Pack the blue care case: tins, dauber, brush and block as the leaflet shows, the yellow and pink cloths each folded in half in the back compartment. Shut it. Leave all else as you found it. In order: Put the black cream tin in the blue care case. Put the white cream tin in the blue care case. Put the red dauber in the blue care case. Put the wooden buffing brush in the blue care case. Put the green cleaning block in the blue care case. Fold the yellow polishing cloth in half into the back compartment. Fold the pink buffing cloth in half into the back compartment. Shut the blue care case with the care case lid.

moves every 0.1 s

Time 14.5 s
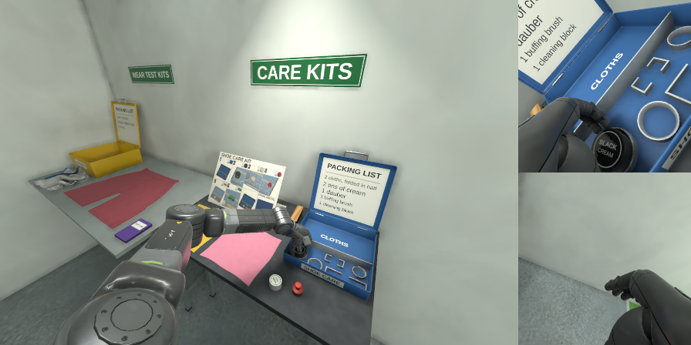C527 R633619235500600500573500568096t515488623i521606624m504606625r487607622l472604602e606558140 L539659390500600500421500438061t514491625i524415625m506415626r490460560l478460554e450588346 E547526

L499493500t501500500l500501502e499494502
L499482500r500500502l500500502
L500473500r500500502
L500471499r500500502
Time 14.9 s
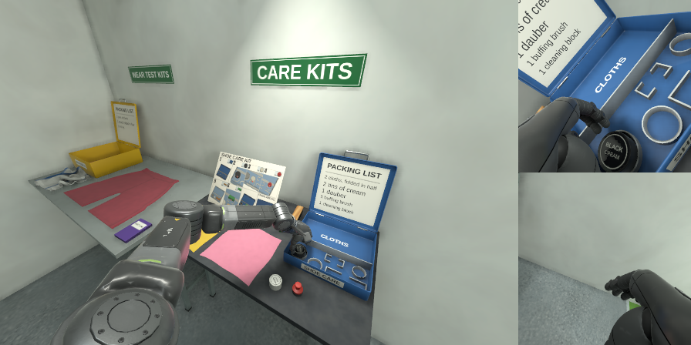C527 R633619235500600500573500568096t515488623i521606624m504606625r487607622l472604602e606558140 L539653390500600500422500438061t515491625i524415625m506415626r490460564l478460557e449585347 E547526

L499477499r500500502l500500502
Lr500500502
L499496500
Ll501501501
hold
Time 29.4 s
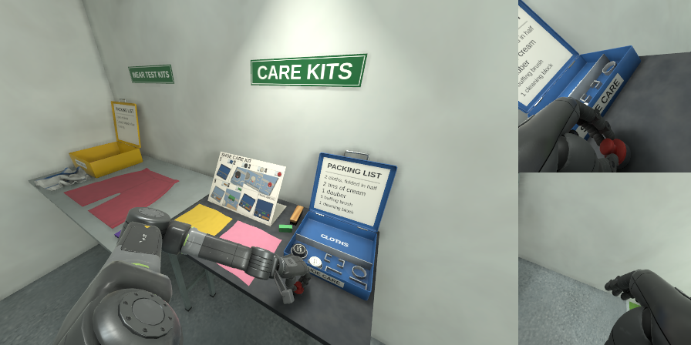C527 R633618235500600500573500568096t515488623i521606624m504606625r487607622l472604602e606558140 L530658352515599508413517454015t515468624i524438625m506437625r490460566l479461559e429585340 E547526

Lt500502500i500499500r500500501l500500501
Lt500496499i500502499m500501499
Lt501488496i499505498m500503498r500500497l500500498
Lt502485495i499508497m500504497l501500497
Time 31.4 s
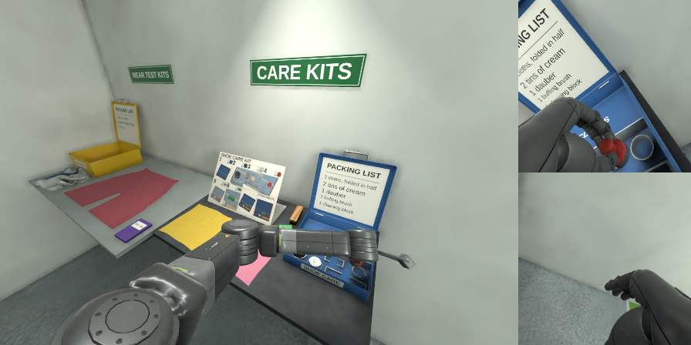C527 R632619235500600500573500568096t515488623i521606624m504606625r487607622l472604602e606558140 L584641364507599515454516413010t515466624i523440625m506441625r490457556l478458551e489597340 E547526

L521522508501489499500
L508515505501493500500
hold
hold
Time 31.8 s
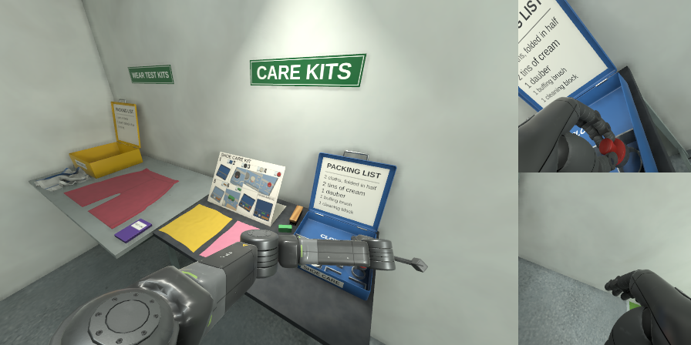C527 R632619235500600500573500568096t515488623i521606624m504606625r487607622l472604602e606558140 L590647366506599516464517408010t515466624i523440625m506441625r490457556l478458551e498599334 E547526

hold
hold
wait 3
L498498500
hold
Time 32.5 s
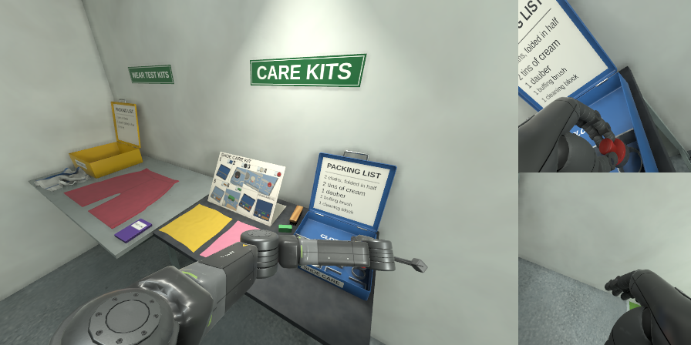C527 R632619235500600500573500568096t515488623i521606624m504606625r487607622l472604602e606558140 L590647366506598516463517409010t515466624i523440625m506441625r490457556l478458551e498599334 E547526

hold
hold
L498508501498500499500t501483493e499500501
L497516501496500499500
L497521501
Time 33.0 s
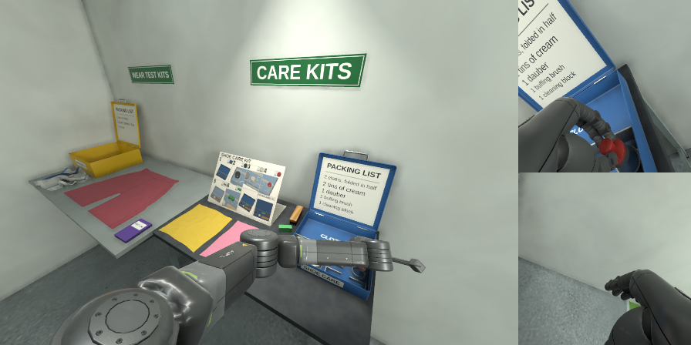C527 R632619235500600500573500568096t515488623i521606624m504606625r487607622l472604602e606558140 L589650367506599514464516408010t515466623i523440625m506441625r490457556l478458551e497599335 E547526

L498519500
L499516500
L499512499
L499506500
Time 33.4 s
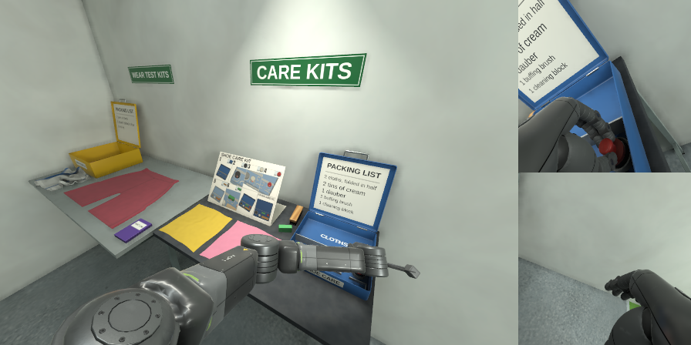C527 R632619235500600500573500568096t515488623i521606624m504606625r487607622l472604602e606558140 L589657366506599513464514408010t515466623i523440625m506441625r490457556l478458551e498602333 E547526

hold
L498500501
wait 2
Lt501491498i500505499m500503499
Lt499500500i500501500m500501500
Lt500501500i500499500m500499500
Lt500501500i499498500m500498500
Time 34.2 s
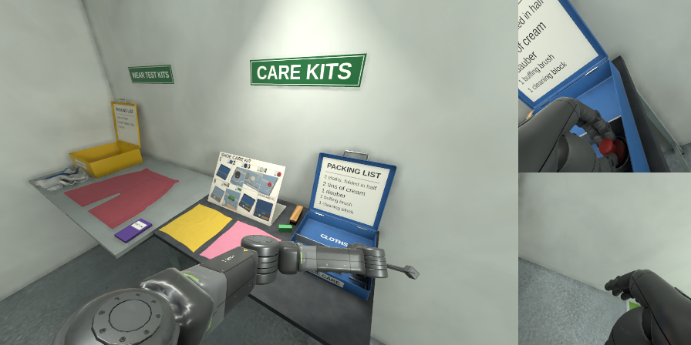C527 R632619235500600500573500568096t515488623i521606624m504606625r487607622l472604602e606558140 L589657367507599513464514408013t515467624i524439625m506439625r490457556l478458551e498602333 E547526

Lt500502500i499498500m500498500
Lt500503500i500497500m500497500
Lt500504500i500496500m500497500
Lt500504500i500498500
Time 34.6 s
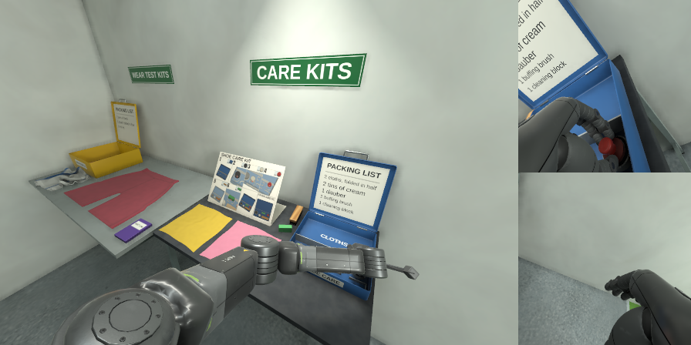C527 R632619235500600500573500568096t515488623i521606624m504606625r487607622l472604602e606558140 L589658367506599513464514408020t515470623i523435625m506436625r490457556l478458551e498602333 E547526

Lt500502500i500498500m500498500r500501502l500501501
hold
L499492499l500500501
L499482500r500500502l501500502
L499473500t500501501m500499500r500501504l501502503
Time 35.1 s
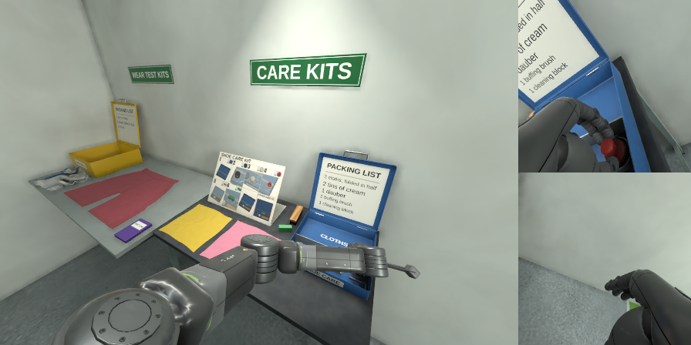C527 R632619235500600500573500568096t515488623i521606624m504606625r487607622l472604602e606558140 L589655366506599513464514408022t515472623i523434625m506435625r490458558l478459553e497601333 E547526

L499471500l501502503
L499477499r500500504l500501502
L499487500m501499500r500499503l500500502
Lr500500502
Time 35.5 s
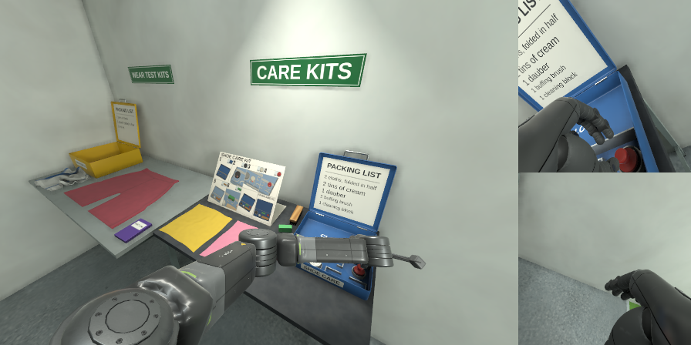C527 R632619235500600500573500568096t515488623i521606624m504606625r487607622l472604602e606558140 L589647366507599513464515408024t514473624i523434625m506434625r490458563l478461556e497598335 E547526

Lt501501500r500500502l501500502
hold
Ll501500502 E498501
Li501499500r500501501 E482509
Ll500500502 E453525
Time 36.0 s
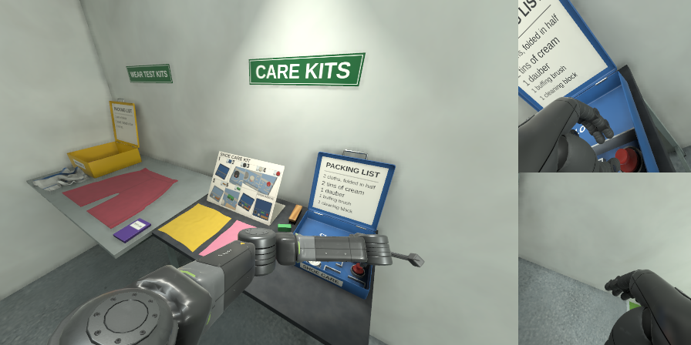C527 R632618237500600500572500569096t515488623i521606624m504606625r487607622l472604602e607557142 L587646368506599513465514407025t515473624i523434625m507433625r490459565l479461559e495598335 E546527

Lr500501501l500500501 E419543
E391557
E379563
E385560
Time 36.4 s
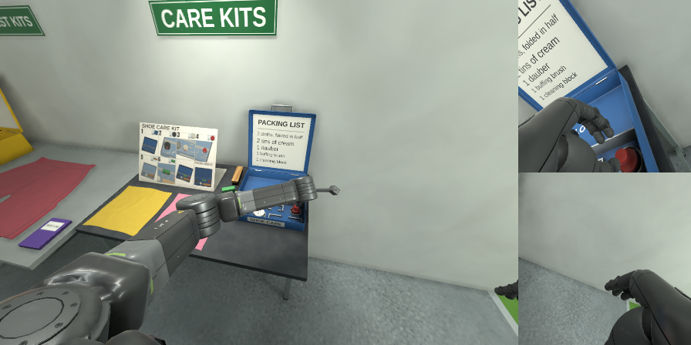C539 R618614288500600500540500592096t515488623i521606624m504606625r487607622l472604602e631553191 L526642392501599514503514401025t515473624i524433625m507433625r490459566l478461560e454593327 E523538

E409547
E444529
hold
hold
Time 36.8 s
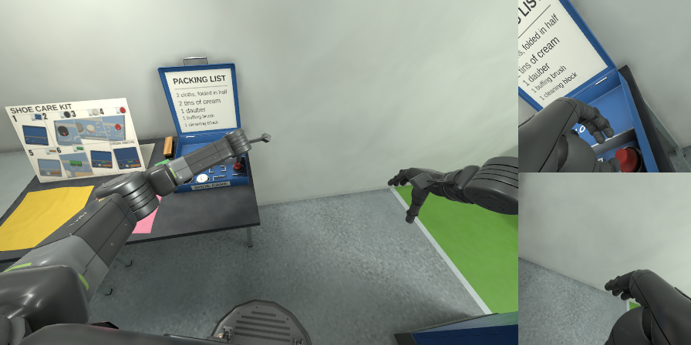C548 R594610324500600500510500600096t515488623i521606624m504606625r487607622l472604602e636549235 L474638394496599514533514407025t515473624i524433625m507433625r490459566l478461560e426590310 E506548

hold
hold
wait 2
L495493498501496498500e496496501
L491487496502492497500
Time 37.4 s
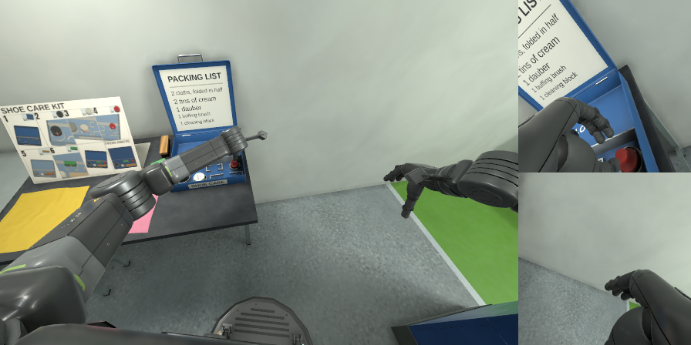C549 R593610325500600500509500600096t515488623i521606624m504606625r487607622l472604602e636549236 L472638394497599514536514408025t515473624i524433625m507433625r490459566l478461560e424589309 E505548

L485483493503487495500
L481485490504483494500
L476487489505481493500
L474489489505481493500
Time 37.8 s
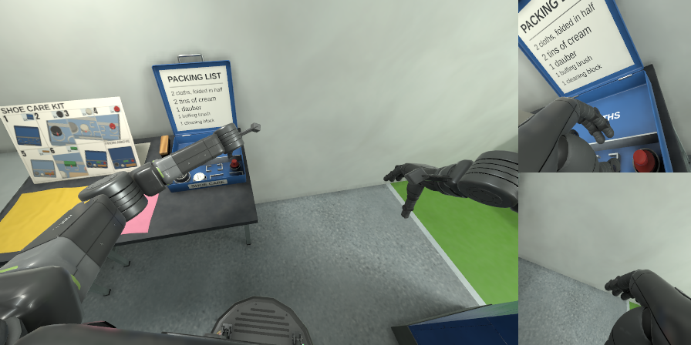C549 R593610325500600500509500600096t515488623i521606624m504606625r487607622l472604602e636549236 L466632391501598519555516418025t515473624i524433625m507433625r490459566l478461560e420590307 E505548

L472490490504481493500
L471491490504481493500
L468492491504481493500
L466492491505481493500e484500493
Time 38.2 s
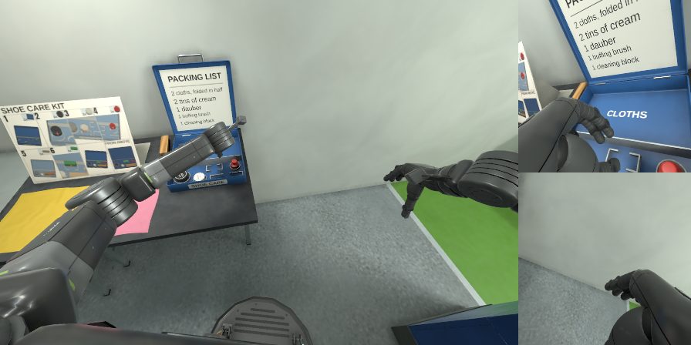C549 R593610325500600500509500600096t515488623i521606624m504606625r487607622l472604602e636549236 L455628387504597526575514435025t515473624i524433625m507433625r490459566l478461560e414592304 E505548

L464492492504481494500
L465492494504482494500
L470494496503486495500
L477496497503490496500
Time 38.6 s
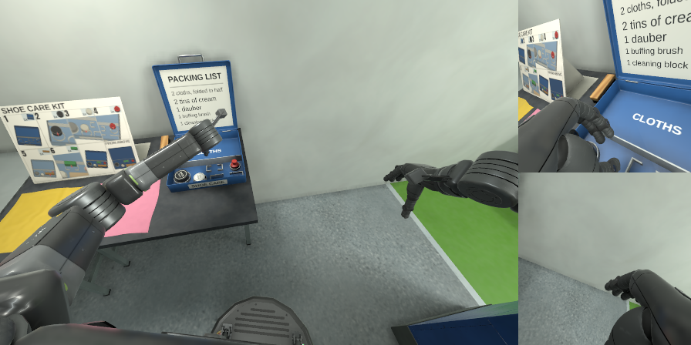C549 R593610325500600500509500600096t515488623i521606624m504606625r487607622l472604602e636549236 L442626386505595532589510456025t515473624i524433625m507433625r490459566l478461560e408592301 E505548

L487497498
L494498499
L498499499500499500500
hold
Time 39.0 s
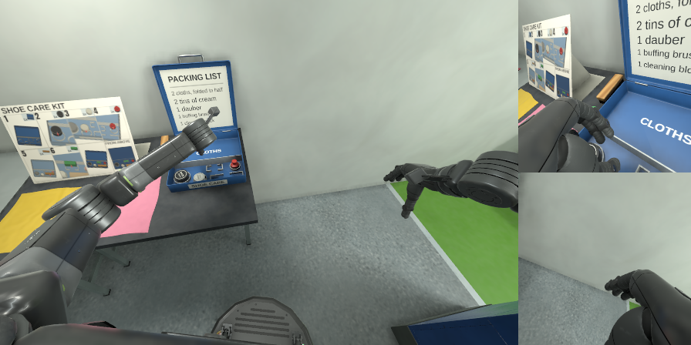C549 R593610325500600500509500600096t515488623i521606624m504606625r487607622l472604602e636549236 L439625385506594534591509460025t515473624i524433625m507433625r490459566l478461560e407592300 E505548

hold
B502503499
B509510497
B518521493
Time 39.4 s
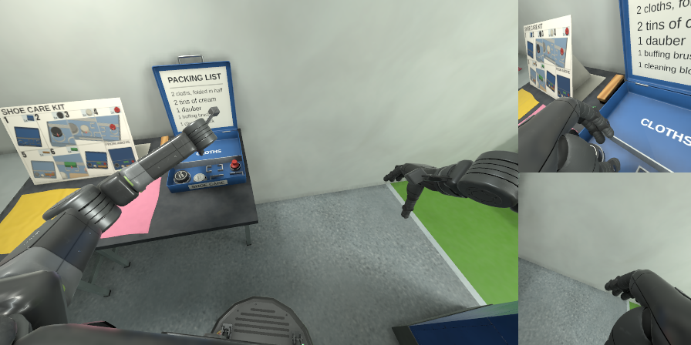C549 R592610325499600500509500600096t515488623i521606624m504606625r487607622l472604602e635549238 L439625386505594534591509460025t515473624i524433625m507433625r490459566l478461560e406592301 E505548

B527531490
B534539487
B540545485
B541547484
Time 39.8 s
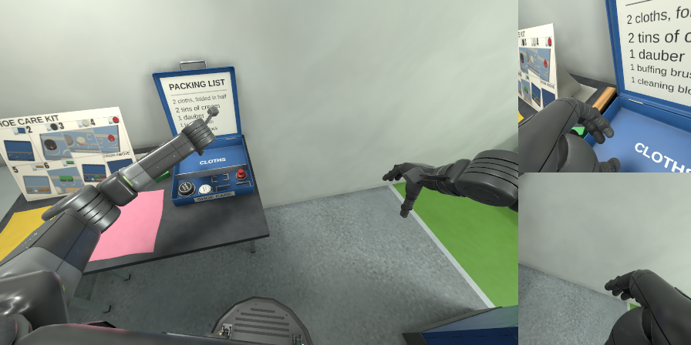C549 R592610325500600500508500600096t515488623i521606624m504606625r487607622l472604602e636549238 L438625386506594534591509460025t515473624i524433625m507433625r490459566l479461560e406592301 E505548

B540545485
B536540487
B530534489
L502497498 B521524492
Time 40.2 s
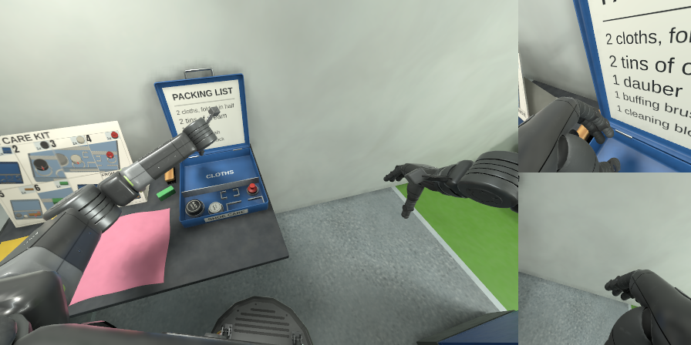C549 R593610324500600500509500600096t515488623i521606624m504606625r487607622l472604602e637549235 L439626385506594533591509460025t515473624i524433625m507433625r490459566l478461560e408592299 E505548

B512514495
hold
hold
hold
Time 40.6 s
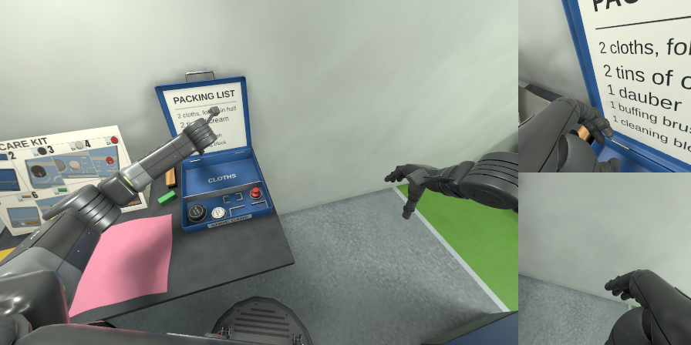C549 R593610324500600500509500600096t515488623i521606624m504606625r487607622l472604602e637549235 L440625385506594534591509460025t515473624i524433625m507433625r490459566l478461560e407592300 E505548

hold
hold
hold
hold
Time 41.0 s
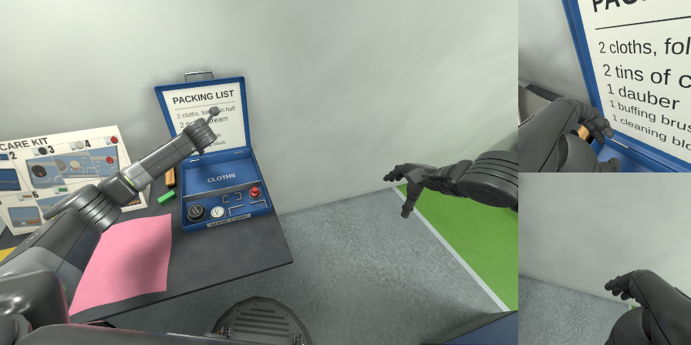C549 R593610325500600500509500600096t515488623i521606624m504606625r487607622l472604602e636549236 L439625385505594534591509460025t515473624i524433625m507433625r490459566l478461560e407592300 E505548

hold
hold
L492499496501496499500t500505500i500495500m500495500
L483501493502491497500t500510500i500490500m500490500
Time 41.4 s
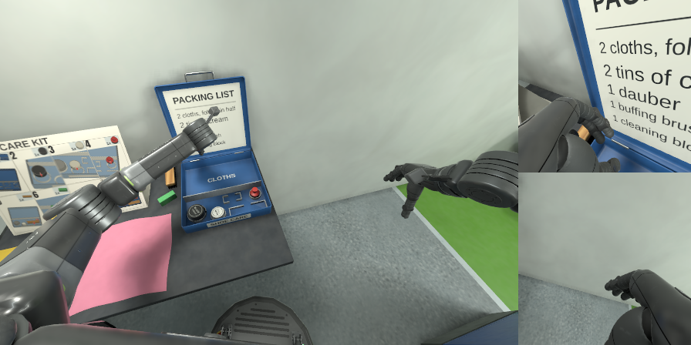C549 R593610325500600500509500600096t515488623i521606624m504606625r487607622l472604602e636549237 L438625385505594534592509462027t515474624i524432625m507432625r490459566l479461560e407592300 E505548

L473502489503486495500
L468503486504484493500
L465503485505482493500
L465504486505481493500
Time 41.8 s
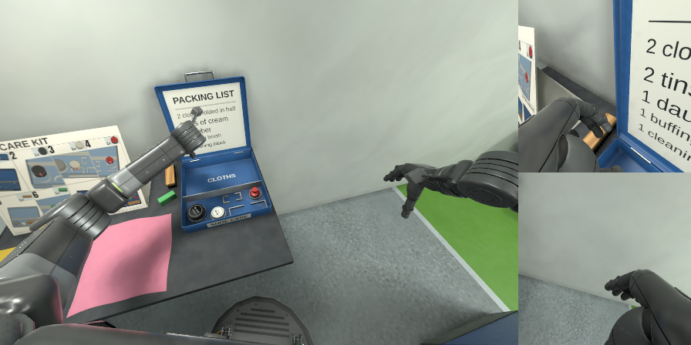C549 R593610325500600500509500600096t515488623i521606624m504606625r487607622l472604602e636549236 L427626381505592540598503481045t515483624i524423626m507423625r490459566l479461560e402594295 E505548

L466506487505480493500e488503488
L468509489504481493500
L469512491504481493500
L473515493504481493500
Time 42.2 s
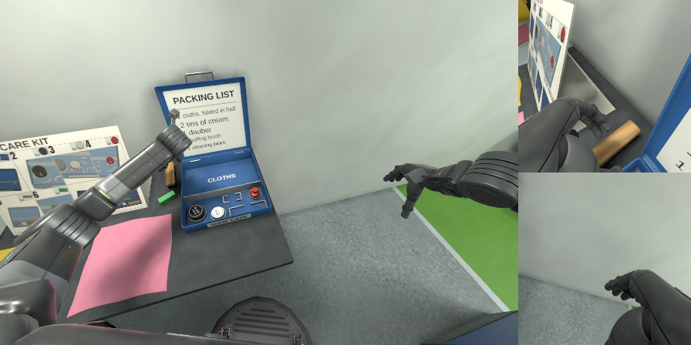C549 R593610325500600500509500600096t515488623i521606624m504606625r487607622l472604602e636549237 L415630377503589546600494507045t515483624i524423626m507423625r490459566l478461560e398596290 E505548

L476518496505481494500
L479520497504482494500
L485519499503486495500
L491514500503490496500
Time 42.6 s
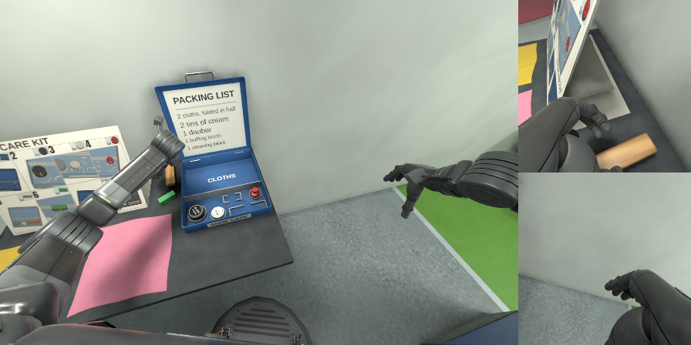C549 R593610325500600500509500600096t515488623i521606624m504606625r487607622l472604602e636549237 L407637376498586551594485529045t515483624i524423626m507423625r490459566l479461560e399599288 E505548

L495508501502494498500
hold
hold
L500499499
hold
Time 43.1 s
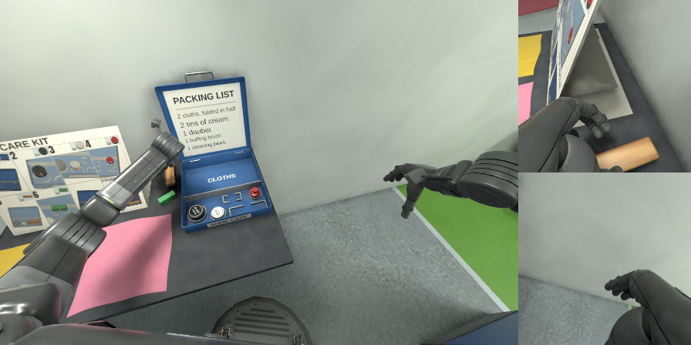C549 R593610325500600500509500600096t515488623i521606624m504606625r487607622l472604602e636549237 L405639376497585552592482534045t515483624i524423626m507423625r490459566l478461560e400600288 E505548

hold
L500508505
L500517511500501500500
L500523515
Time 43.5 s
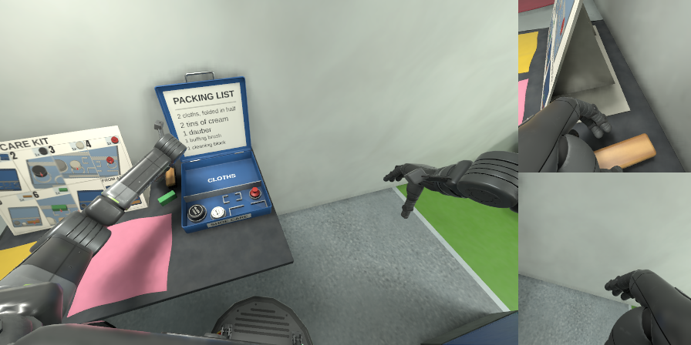C549 R593610325500600500509500600096t515488623i521606624m504606625r487607622l472604602e636549237 L406644379497585552593482533045t515483624i524423626m507423625r490459566l479461560e402601289 E505548

L499522514
L499519512e510500508
L499513508
L499507504
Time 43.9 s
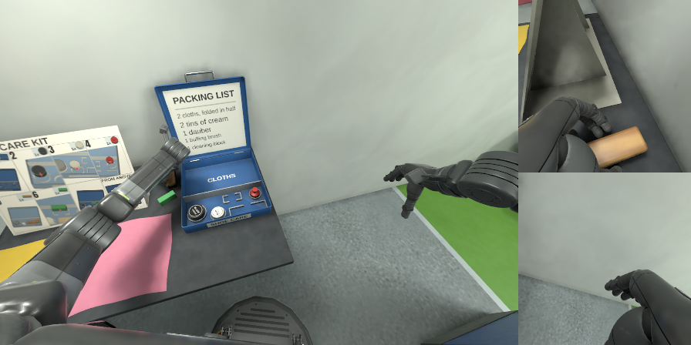C549 R593610325500600500509500600096t515488623i521606624m504606625r487607622l472604602e636549236 L405651383497585552593483533045t515483624i524423626m507423625r490459566l479461560e406601292 E505548

hold
hold
L500499500
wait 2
Lt500494500i500506500m500505500
Lt500488500i500512500m500511500
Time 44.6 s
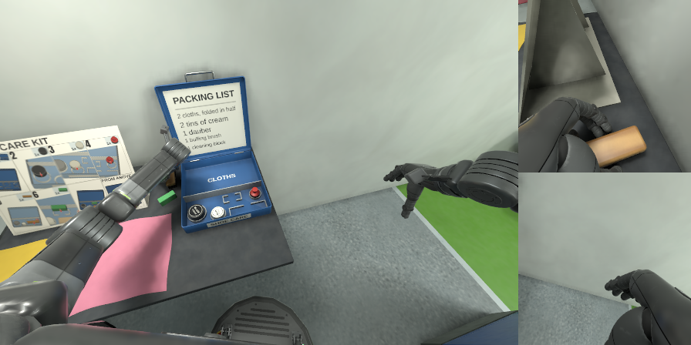C549 R593610325500600500509500600096t515488623i521606624m504606625r487607622l472604602e636549236 L405651384497585552593483533043t515482624i524424626m507424625r490459566l479461560e406601293 E505548

Lt500488500i500513500m500512500
Lt500498500i499501500m499500500
Lt501491497i499501498m499502498r500500499l500500498
Lt502482495i498505498m499505497r500500497l501500497
